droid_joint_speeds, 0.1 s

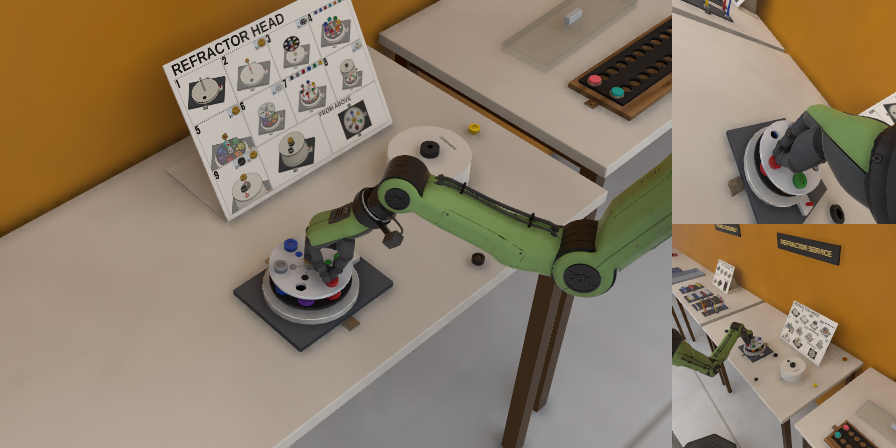R joints 26 -6 83 -72 -9, 620 -98 88, 1 0 -100, 99 16 1, 0, tips 15 43 124, 24 50 126, 6 52 124, -10 40 63. Torso joints 827. Base. Camera 255 951 1286, 23 -68 -70, -94 -33 1

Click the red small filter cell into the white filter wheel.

[0.01, 0.00, -0.09, 0.07, 0.00, 1.00, 0.000, 0.014, -0.006, -0.004, -0.009, -0.004, 0.000, 0.000, 0.000, 0.000, 0.000, 0.000, -0.001, 0.000, 0.000, 0.00]
